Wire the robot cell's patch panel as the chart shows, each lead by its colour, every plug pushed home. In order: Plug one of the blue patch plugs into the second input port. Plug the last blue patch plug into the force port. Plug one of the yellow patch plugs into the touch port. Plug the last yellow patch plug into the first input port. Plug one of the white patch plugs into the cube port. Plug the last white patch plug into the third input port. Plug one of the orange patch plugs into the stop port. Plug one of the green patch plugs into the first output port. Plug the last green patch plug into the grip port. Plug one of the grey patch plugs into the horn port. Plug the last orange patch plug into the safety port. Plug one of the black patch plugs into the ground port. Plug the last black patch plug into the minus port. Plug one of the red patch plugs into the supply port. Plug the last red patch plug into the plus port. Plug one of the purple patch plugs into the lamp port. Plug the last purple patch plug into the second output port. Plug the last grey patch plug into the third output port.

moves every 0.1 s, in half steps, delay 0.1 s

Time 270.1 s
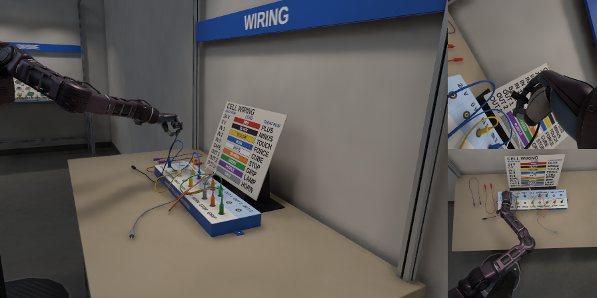C514 R457567579562578495560457568002t516528590i516547591m506538553r492536547l482535543e385523508

R529516523458478477500
R526526520455478478500
R522538515454478480500
R517556511453480481500
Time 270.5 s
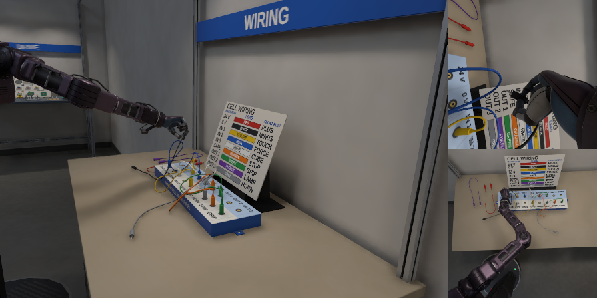C514 R463572582574565484543472586002t516528590i516547591m506538553r492536547l482535543e388524516

R514568507455480482500
R510578503461484485500
R506578496466488488500
R503572495473492491500
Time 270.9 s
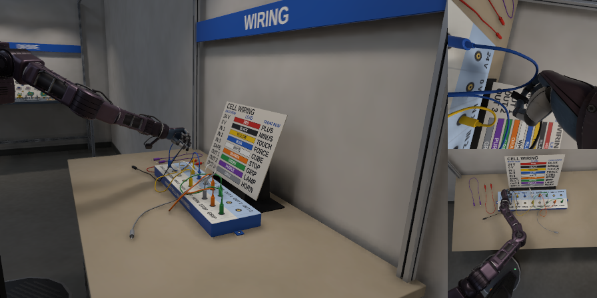C514 R466585583582551476532492595002t516528590i516547591m506538553r492536547l482535543e386534523

R501556494481494493500
R499534497t501516491i503484490
R496512498496498498500t500512495i502488494m500500499r499501500
R498500499t500508497i502491496
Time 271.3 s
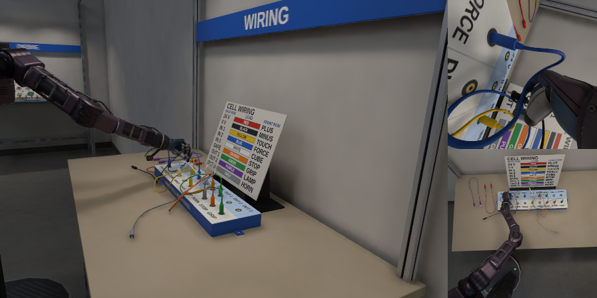C514 R467593582585547475529500596002t515528590i516548591m506538553r492536547l482535543e384540526

hold
Rt501509496
Rm500500501
hold
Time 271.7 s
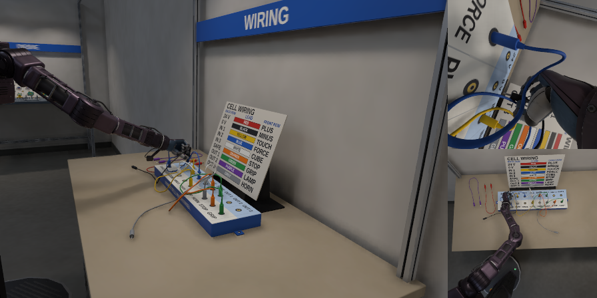C514 R467593582585547475529500596002t515528590i518548592m506538552r491537547l482535543e384540526

hold
R497510505
R497520510
R496518512
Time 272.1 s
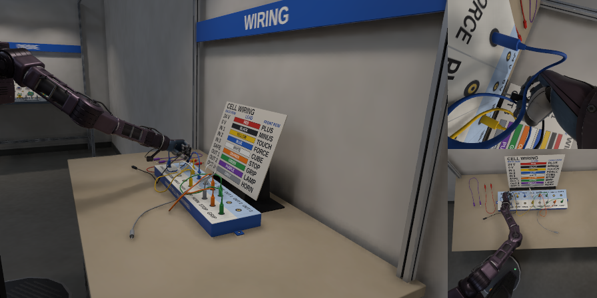C514 R467595582585547475529500596002t514528590i518548592m506538553r491537547l481535543e383542528

hold
hold
hold
hold
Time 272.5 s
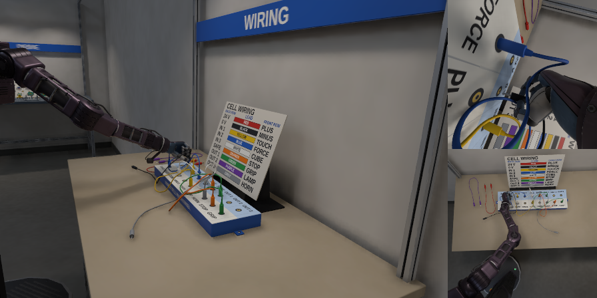C514 R467596583585547475529500596002t514528590i518548592m506538553r491537547l481535543e383543529

R500502500
R500506500
R500508500
R498508499
R497506501
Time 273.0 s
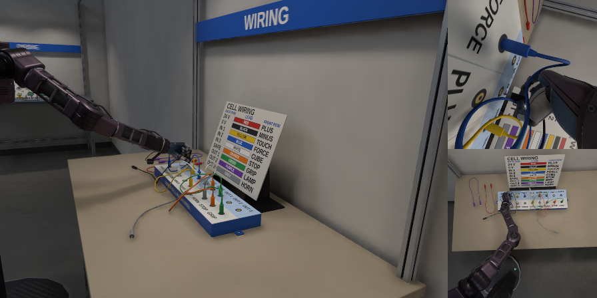C514 R467597583585547475529500596002t514528590i518548592m506538553r491537547l481535543e382544530

R497506501
hold
R498502499
hold
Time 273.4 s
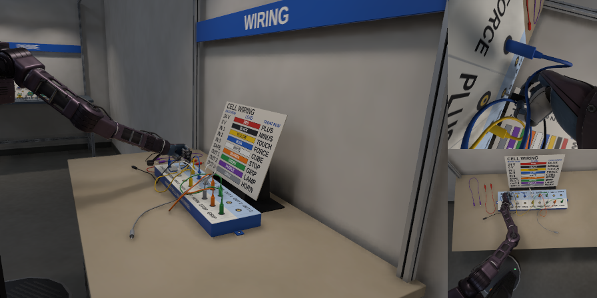C514 R467599583585547475529500596002t514528590i518548592m506538553r491537547l481535543e382545531

hold
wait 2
R497500501t502511495i500488493
Rt502513494i500487492
Rt502512495i501488493
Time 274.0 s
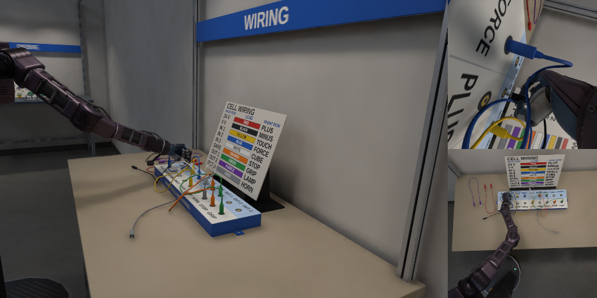C514 R467599583585547475529500596002t514528590i516548592m506538553r491537547l481535543e381545531

Rt502509496i502490495
hold
hold
R494500495
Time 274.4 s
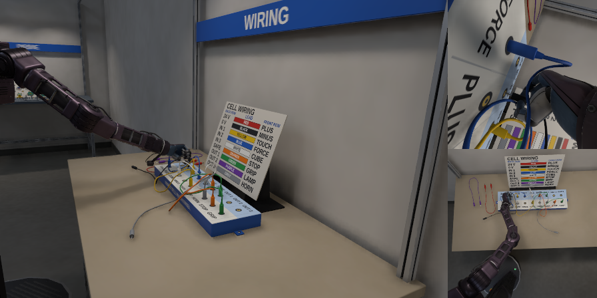C514 R467599583585547475529500596002t514528590i515548592m506538553r491537547l481535543e381545531

R489504490
R489508490
R494512495
R496516498t501511495i502488493
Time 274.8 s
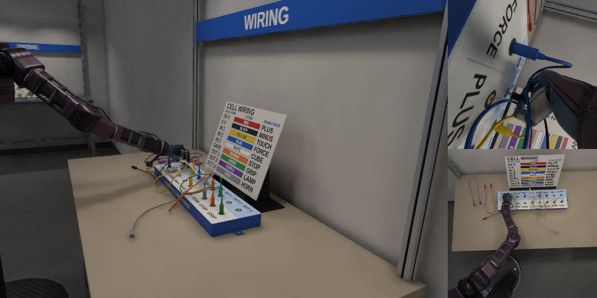C514 R466600582585547475529500596002t515528590i515548592m506538553r491537547l481535543e381545530

R498516499t501513493i503486491
R496518500t502515492i503485490
R496520498t502517491i502483488
R496518498t503518490i504482487
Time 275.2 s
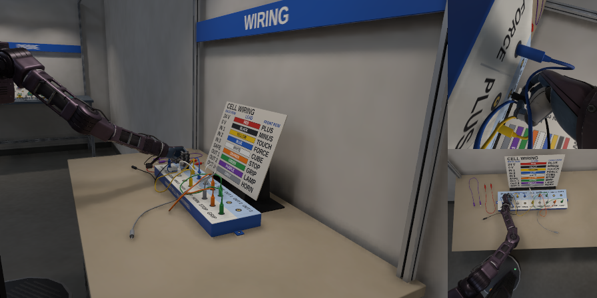C514 R466601582585547475529499596002t514529589i515548592m506538553r491537547l481535543e380547531

Rt503519490i504481487
hold
Rt503518490
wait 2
R496502498
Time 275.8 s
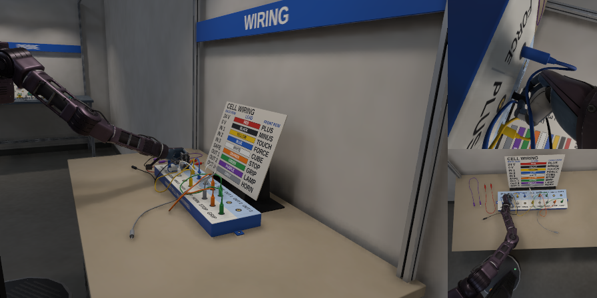C514 R466602582585547475529499596001t514529590i515548592m506538553r491537547l481535543e379548532

R496496498
R496494498
R496494498
Rt502513493i503487491m500499502r500499502l500500501
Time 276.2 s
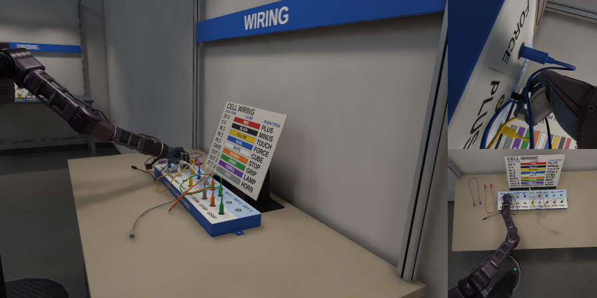C514 R466602582585547475529500596001t515529590i516548592m506538553r491537547l481535543e380547530

R494494499t500502499i500499497m500500505l501498504
R483486503t499494500i499508499m500499509r501498507l501498504
R469472509t499492501i499509500r500499504
R458452513t499491501i499509500e518462460
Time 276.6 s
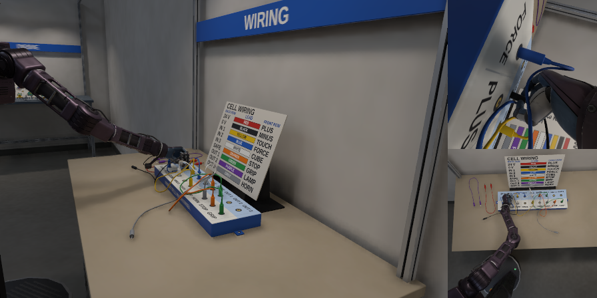C514 R463600583585547475529500596008t514525590i515554591m506537561r492535552l482534547e380545528

R456438512t500496500i500504500r500500502l500500501e523448458
R461426512t500499500l500500501
R466426510i500499500l500500501
R477446506t500501500r500500501l500500501
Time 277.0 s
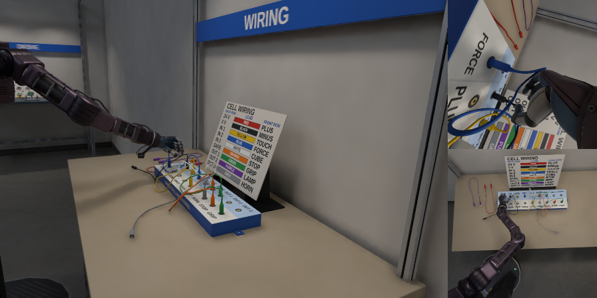C514 R456587585585547475529500596014t514521591i515558591m506537562r492535554l482533548e385535520

Rr500500501l500500501
Rl500500501
Rr500499501l500500501
R499498502
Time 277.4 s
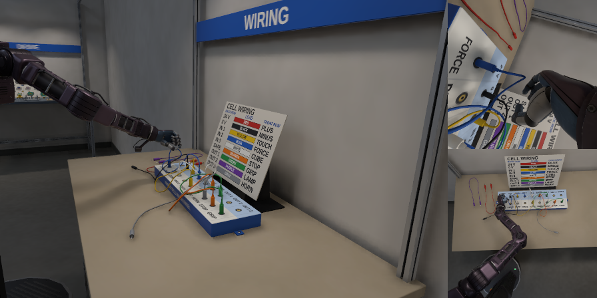C514 R455584585585547475529500596013t514522590i514558591m506537562r492534555l482533549e386533519

hold
Rl501499501
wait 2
R495470502508504511500i500499500
R487442505518510522500
R474420507526512533500
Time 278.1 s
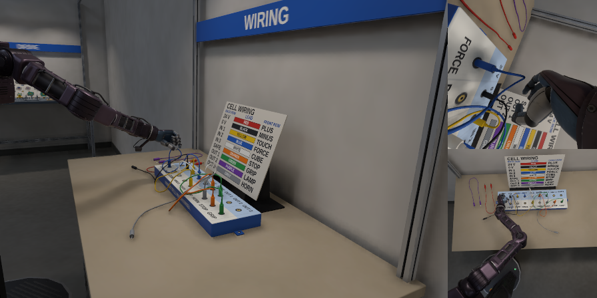C514 R455581585582551475530498595013t514522590i514557591m506537562r492534555l482532550e388528518

R462420510527512540500
R449424513527512545500
R439432515527512549500
R429446517528512552500e512340526
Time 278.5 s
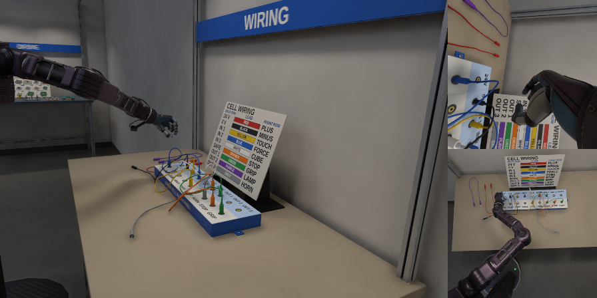C514 R447568587565574480539490592012t514522590i514557591m506537562r492534555l482532550e392504517

R425458517529512554500e498370521
R422478513533514554500e490422502
R423496511536512553500
R426518515537512552500
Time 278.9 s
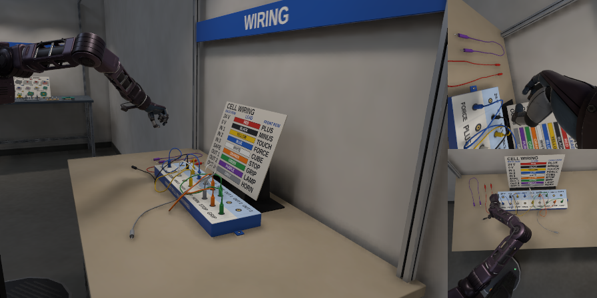C514 R432562591535593493550488586012t514522590i514557591m506537562r492534555l482532550e391485518

R429536518537512552500
R433552523535514551500
R436560526532514552500
R442576527529512550500
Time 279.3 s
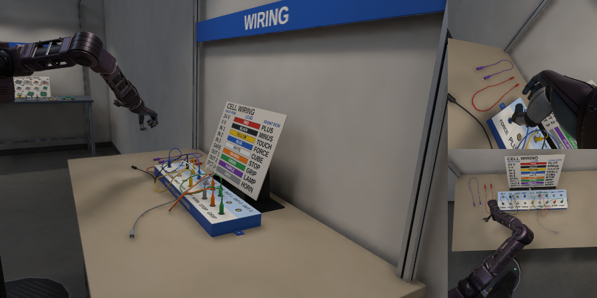C514 R418569595503599515561487578012t514522590i514557591m506537562r492534555l482532550e392492516

R447592525526512546500
R455606523523508540500
R463612520516506535500
R471606517512502526500
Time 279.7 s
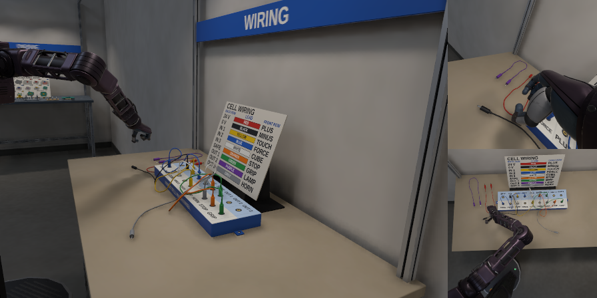C514 R408587600476592531569494572012t514522590i514557591m506537562r492534555l482532550e392511517

R480590514506502519500
R486574511505500513500
R492556507503500508500
R496532504503500504500
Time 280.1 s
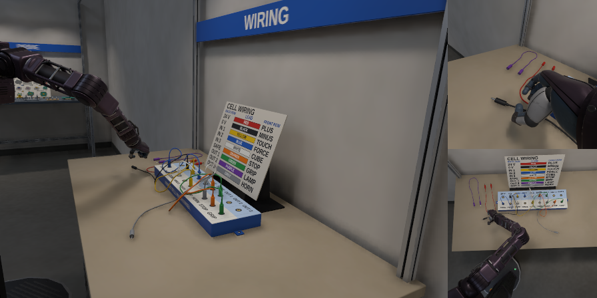C514 R404603602464586536570500571012t514522590i514557591m506537562r492534555l482532550e390523522

hold
hold
R498498499
hold
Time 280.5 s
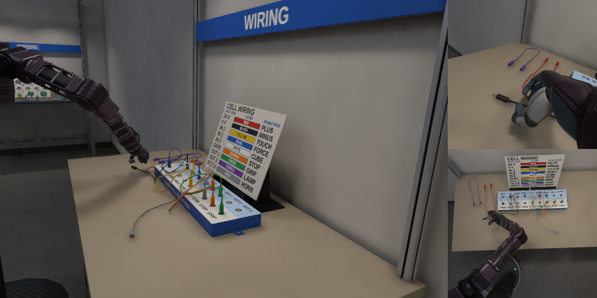C514 R404606603463586536570500571012t514522590i514557591m506537562r492534555l482532550e390525523

hold
R487514518
R479530534497498501500
R472540544
R477538542
